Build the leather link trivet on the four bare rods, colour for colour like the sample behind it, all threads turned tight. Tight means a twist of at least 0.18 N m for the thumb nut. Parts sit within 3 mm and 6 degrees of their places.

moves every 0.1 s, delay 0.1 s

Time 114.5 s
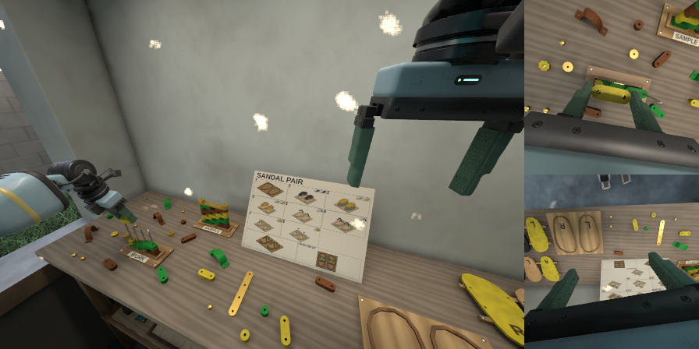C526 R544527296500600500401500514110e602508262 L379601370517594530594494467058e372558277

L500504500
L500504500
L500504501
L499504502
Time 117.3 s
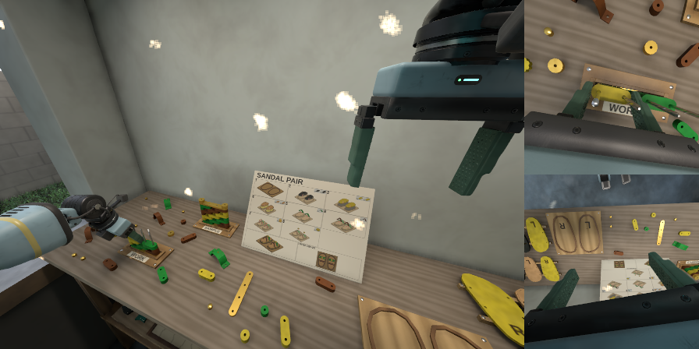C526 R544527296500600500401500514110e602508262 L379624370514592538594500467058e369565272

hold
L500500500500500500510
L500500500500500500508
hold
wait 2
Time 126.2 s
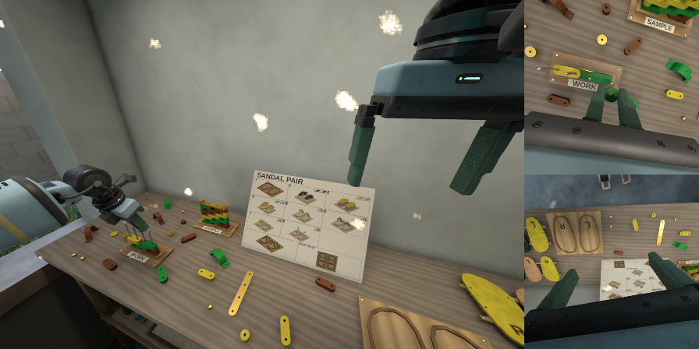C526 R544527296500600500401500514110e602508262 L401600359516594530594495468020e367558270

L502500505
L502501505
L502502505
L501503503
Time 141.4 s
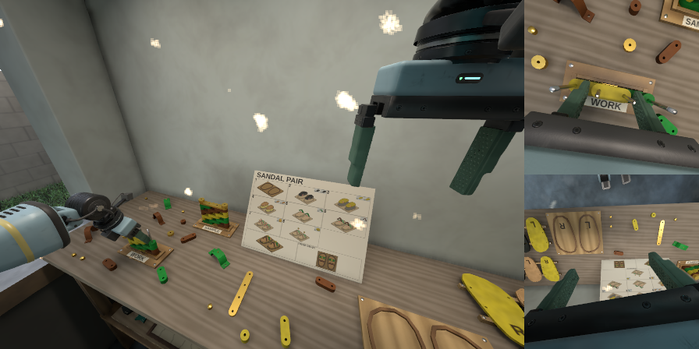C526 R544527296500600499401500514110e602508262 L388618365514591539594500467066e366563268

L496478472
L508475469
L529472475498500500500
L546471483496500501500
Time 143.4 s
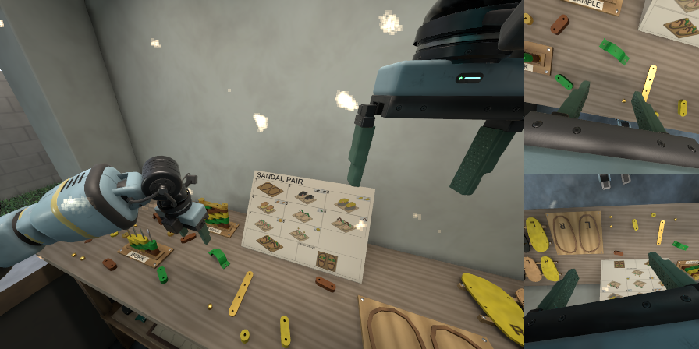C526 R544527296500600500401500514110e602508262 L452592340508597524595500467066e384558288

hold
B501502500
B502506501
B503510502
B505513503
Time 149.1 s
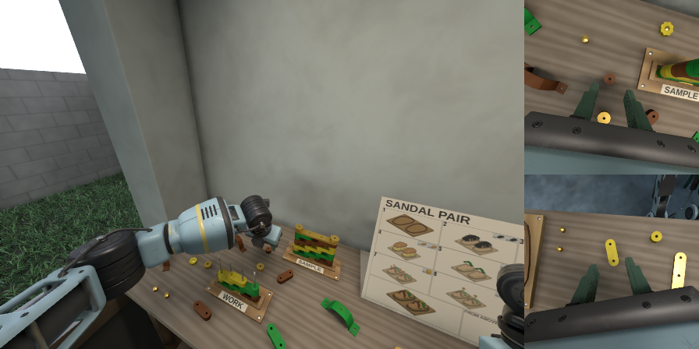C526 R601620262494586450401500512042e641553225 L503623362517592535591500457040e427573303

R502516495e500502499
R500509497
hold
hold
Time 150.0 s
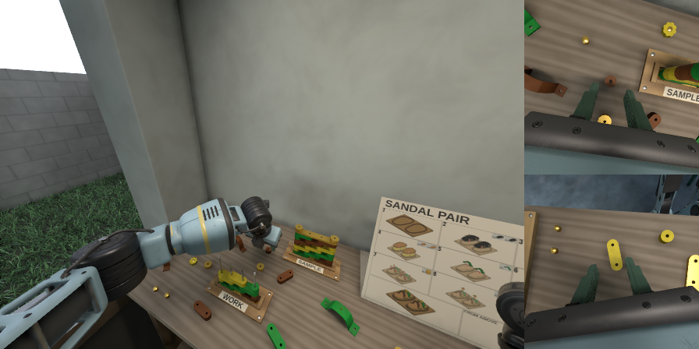C526 R601624261494587450401500512042e642554225 L503625364517592535591500458040e428574303

L503516508
L503514506
L502511504
L501508503
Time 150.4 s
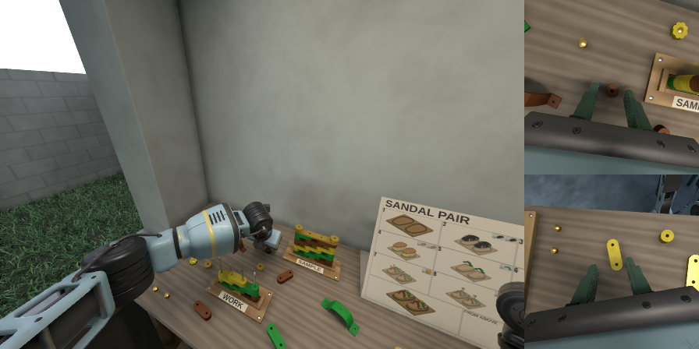C526 R601624261494587450401500512042e642554224 L504633367517592535591500457040e433577303

L501504502
hold
hold
hold
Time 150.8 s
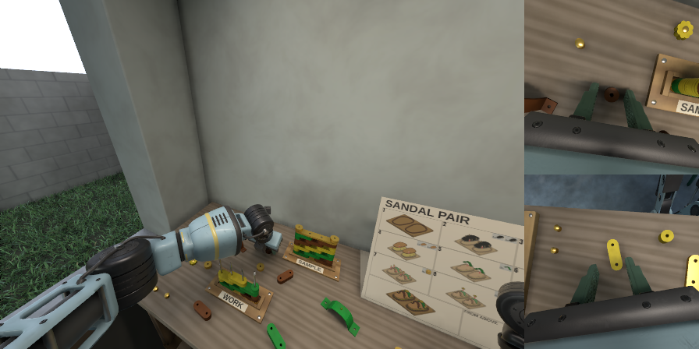C526 R601624261494587450401500512042e642554224 L505634368517592535591500457040e433578303

L499500500500500500460
hold
L500500500
hold
hold
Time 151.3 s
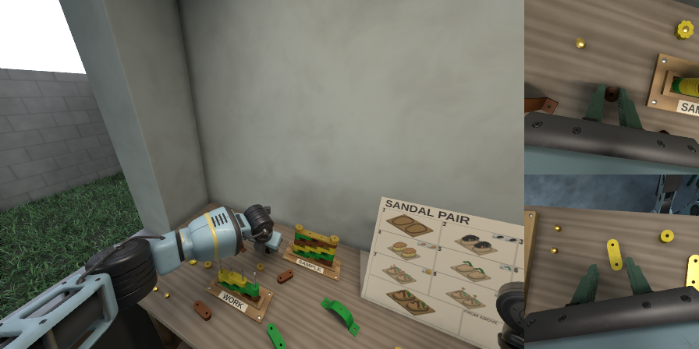C526 R601624261494587450401500512042e642554225 L505634368517592535590500457020e433578303

hold
L500495500
L500486500
L498474498
L495465495500500501500
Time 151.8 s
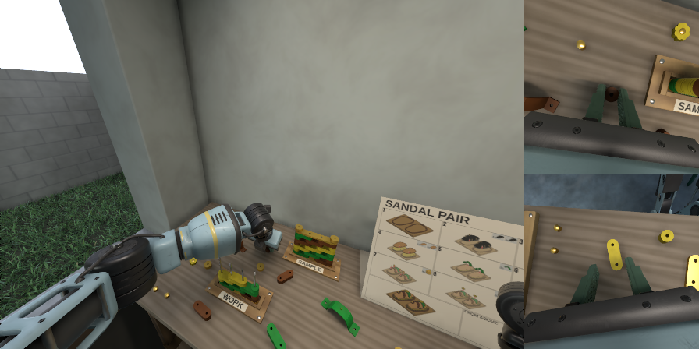C526 R601624261494587450401500512042e642554224 L505630367517592535590500457020e432575303

L487461488
L476462477499500502500
L467466469498500503500
L464468466498500503500
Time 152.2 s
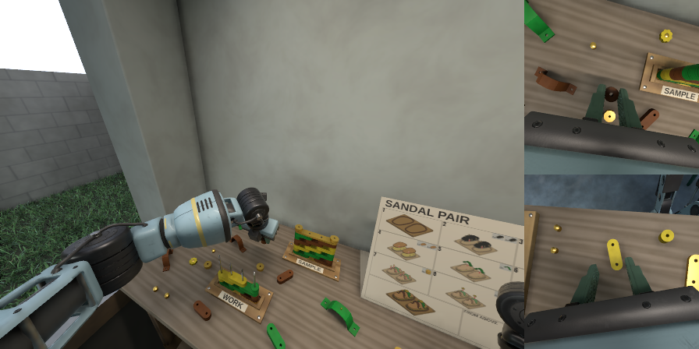C526 R601624261494587450401500512042e641554224 L497614360515592535590502457020e419569303

L463469466498500503500
L463471466
L465476467499500502500
L468483469498500502500
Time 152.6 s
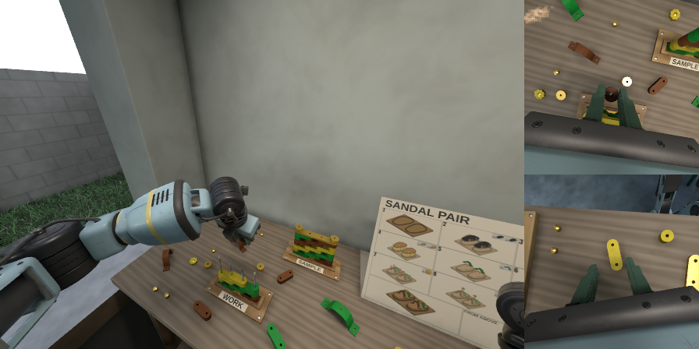C526 R601624261494587450401500512042e642554224 L482601345512593534590504457020e402564299

L472491473498500502500e473492488
L476498477
L481502482
L486504487
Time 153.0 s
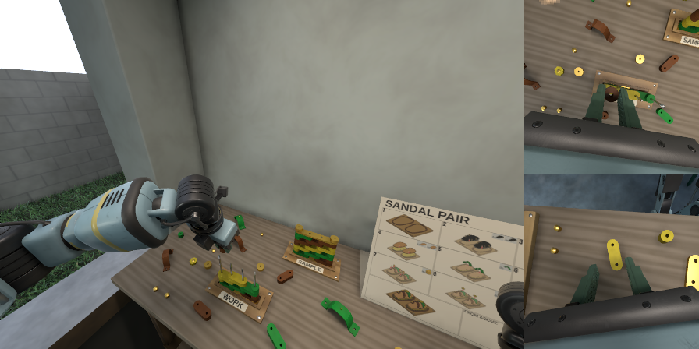C526 R601624261494587450401500512042e642554225 L470597334510594533590505457020e391562293

L492504492
hold
L500501499
L500500500
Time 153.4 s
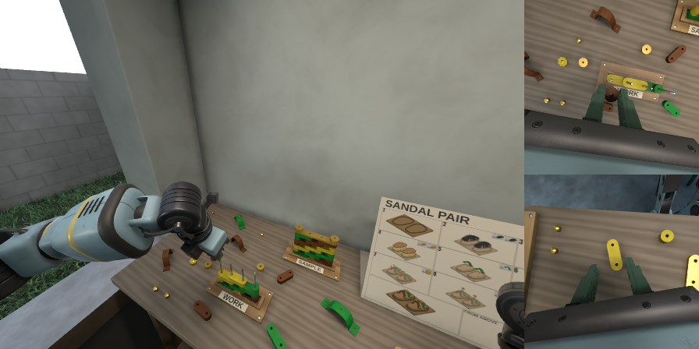C526 R601624261494587450401500512042e642554224 L467599331510594533590505457020e389562292

hold
L500500501
L501501504
L502502506
L502502506500499499500
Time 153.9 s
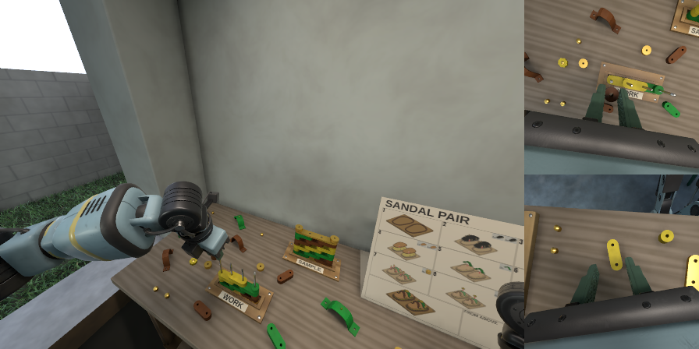C526 R601624261494587450401500512042e642554225 L468599332510594533590505457020e389563292

L501502505
L501501505
L502501505
L502502505
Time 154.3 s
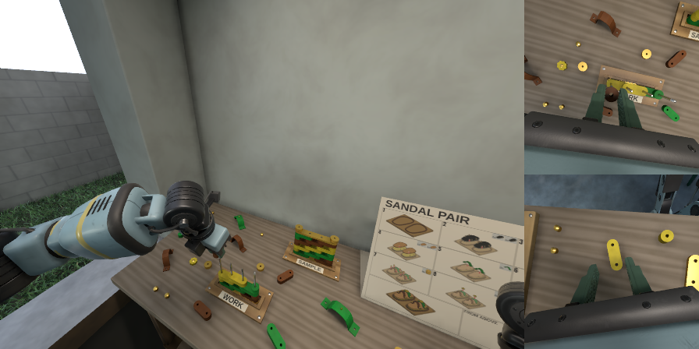C526 R601624261494587450401500512042e642554225 L468600335511594533591504458020e391563293

L501503505
L500504503
L500504501
L500504500
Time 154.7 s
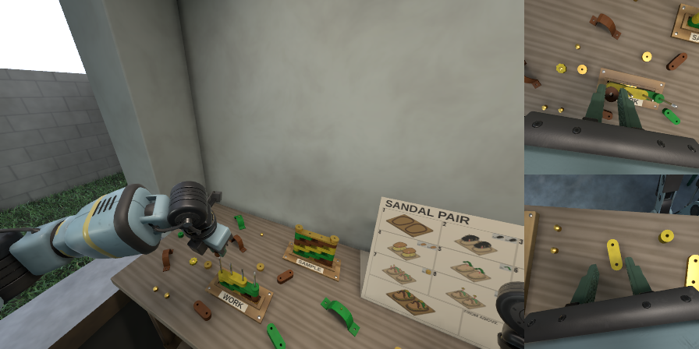C526 R601624261494587450401500512042e642554225 L469601336511594533591504458020e391564293

L500503500
L500504500
L500504500
L501504500
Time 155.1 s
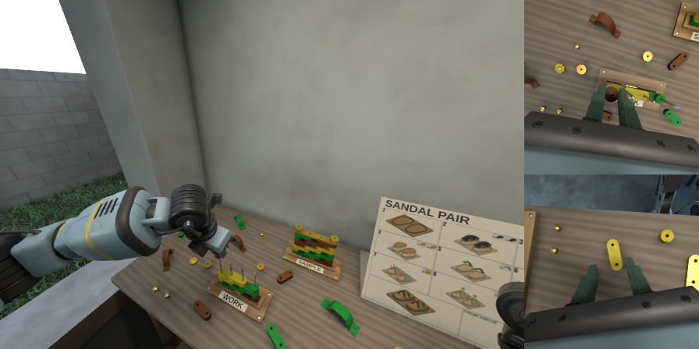C526 R601624261494587450401500512042e642554225 L469603336511594533591504458020e391565293

L502503500
L502503500502500500500
L501502500503500500500
L501502498504500499500
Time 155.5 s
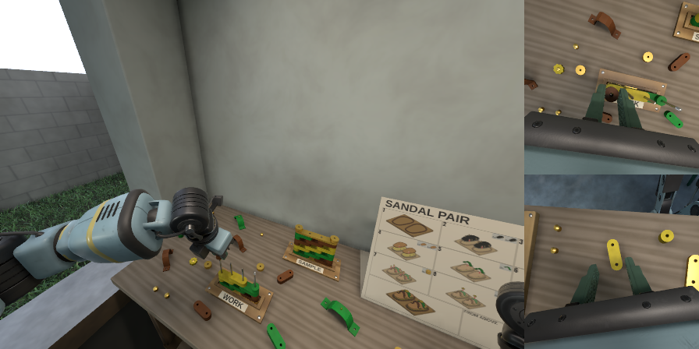C526 R601624261494587450401500512042e642554224 L469604336510593534591505458020e391565293

L500502498504500499500
L500502498503501498500
L499502499503501498500
L499502499503500497500
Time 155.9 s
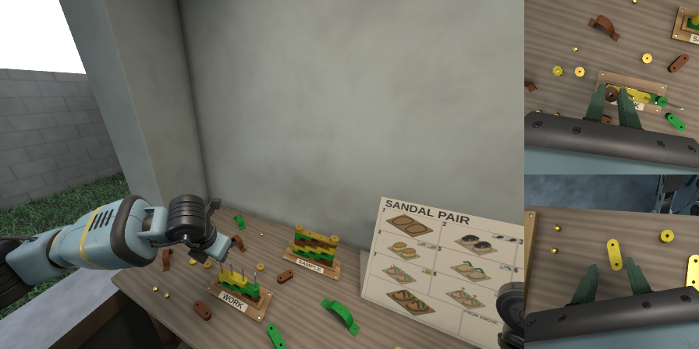C526 R601624261494587450401500512042e642554225 L469605336513591540591506458020e389566291

L499502499502500497500
L499503500500500498500
L499504501498500498500
L499505502496500498500
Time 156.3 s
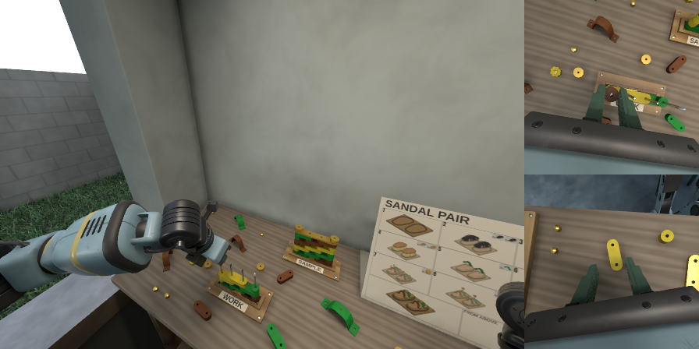C526 R601624261494587450401500512042e642554225 L469606336516590540591502458020e387567289

L499506502496500499500
L500505501497500499500
L500502500
hold
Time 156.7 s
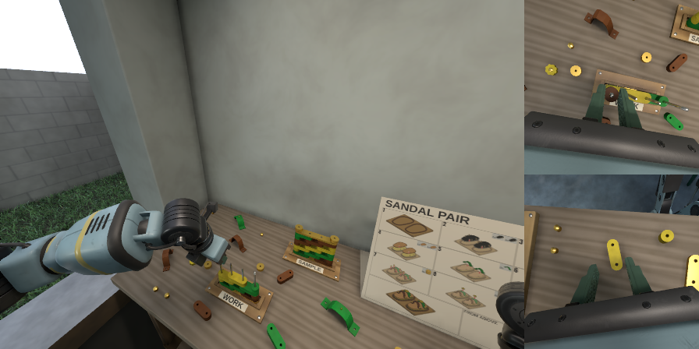C526 R601624261494587450401500512042e642554224 L469608336518591536591499458020e387568289

hold
L500509500
L500519500
L500524500499500500500
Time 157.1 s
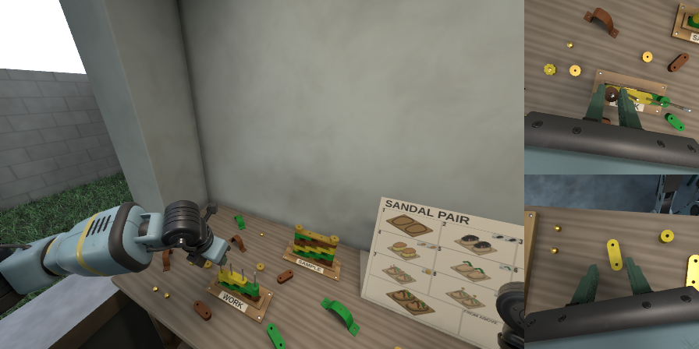C526 R601624261494587450401500512042e642554225 L469612336518591536591499458020e387570289

L500523500e500506498
L500518500
L500512500
L500506500
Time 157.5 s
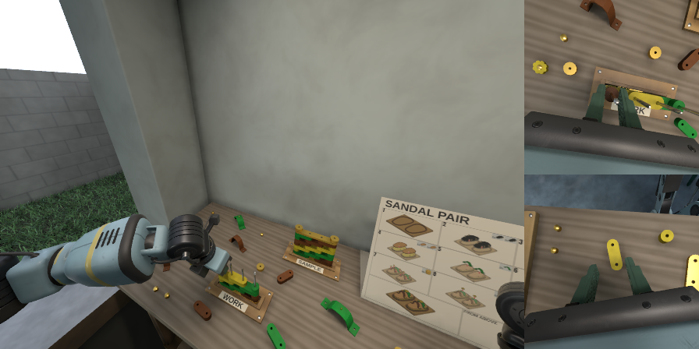C526 R601624261494587450401500512042e642554225 L469620336518592536591499458020e387573288

hold
hold
hold
L500500500500500500510
L500500500500500500508
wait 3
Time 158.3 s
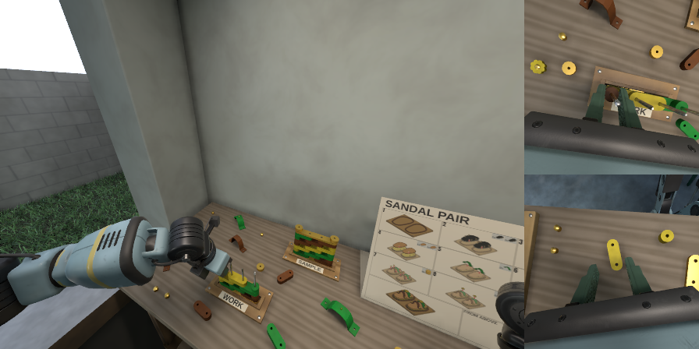C526 R601624261494587450401500512042e642554225 L469620336518592536591499458021e387573288

hold
L500495500
L500486500
L500474500
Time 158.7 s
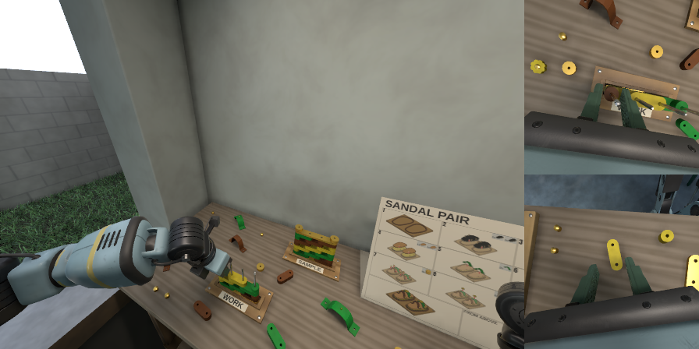C526 R601624261494587450401500512042e642554225 L469619336518592536591499458028e387572288

L500464500
L502456501
L507451501499501501500
L520466501498506501500
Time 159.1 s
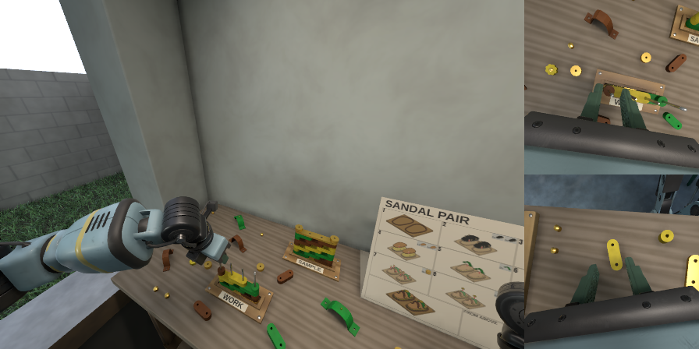C526 R601624261494587450401500512042e642554225 L469602336518592536591499458028e389565291

L538494502497514502500e532493520
L551516503496520503500
L555523504496523504500
L554524503496523504500
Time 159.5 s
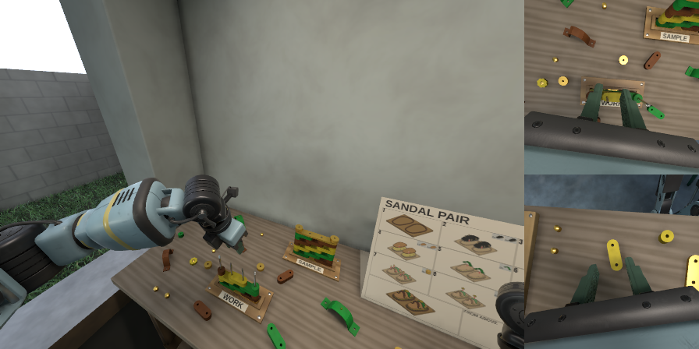C526 R601624261494587450401500512042e642554225 L487600338522594526579499439028e405564300

L551523502497522504500
L547524503498520503500
L540525503499515503500
L531526503499509502500
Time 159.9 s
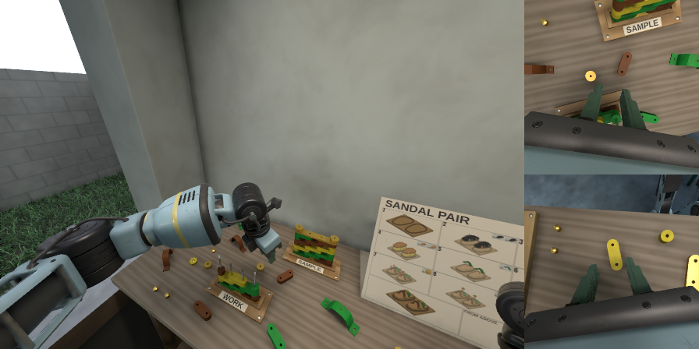C526 R601624261494587450401500512042e641554225 L508611339522596515556500417028e425568305

L522524502500504500500
L513521502
L507517502
L503511501
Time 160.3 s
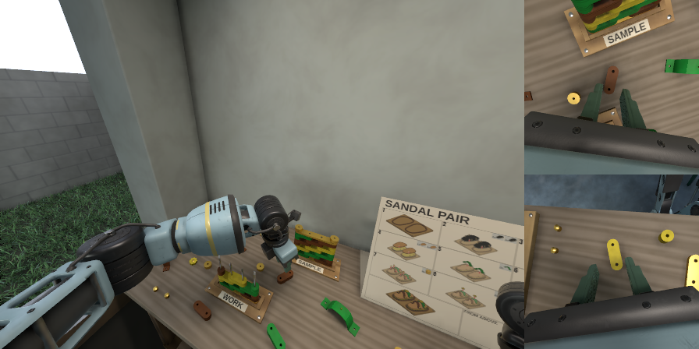C526 R601624261494587450401500512042e642554225 L516621340522597513551500414028e433572304

L501505500
hold
hold
L499506501500500500514
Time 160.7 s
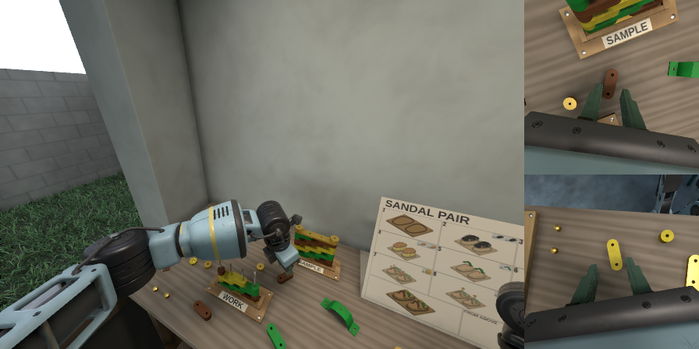C526 R601624261494587450401500512042e642554225 L517623340522597514551500414028e433573304

L499513501
L500517501
L502517501
L502517501
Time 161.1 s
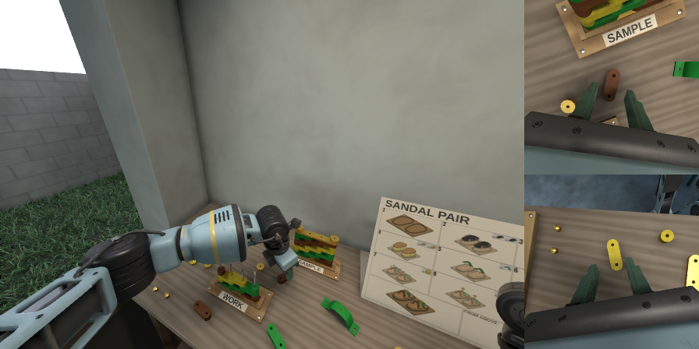C526 R601624261494587450401500512042e642554225 L517628341522597513551500414042e434576303

L502515502
L503511501
L502508501
L501504501
